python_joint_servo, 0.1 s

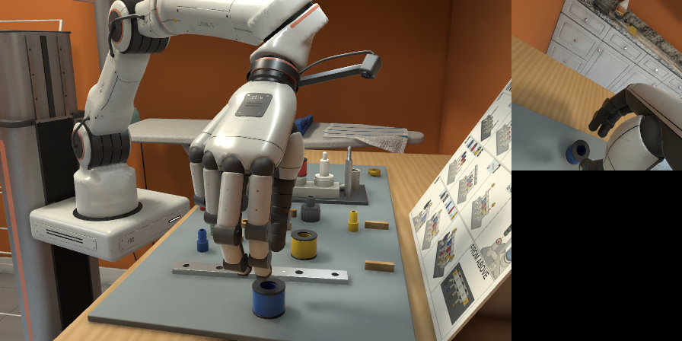R joints 20 36 60 -59 82 49, 712 -349 90, 0 1 -100, 11 -99 0, 49, tips 21 32 177, 33 102 178, 9 102 178, -14 57 94, -31 55 85. Torso joints 368. Base. Camera 957 -792 320, -48 84 -26, 87 50 -1
arm.servo_j([0.343, 0.631, 1.056, -1.021, 1.431, 0.862])
arm.gripper.move(0.049)
arm.move_thumb(0.021, 0.032, 0.177)
arm.move_index(0.033, 0.102, 0.178)
arm.move_middle(0.009, 0.102, 0.178)
arm.move_ring(-0.014, 0.057, 0.094)
arm.move_little(-0.031, 0.055, 0.085)
torso.move(0.368)
base.move(0.000, 0.000, 0.000)

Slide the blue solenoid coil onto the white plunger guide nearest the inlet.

arm.servo_j([0.340, 0.651, 1.100, -1.018, 1.372, 0.935])
arm.move_little(-0.030, 0.056, 0.084)
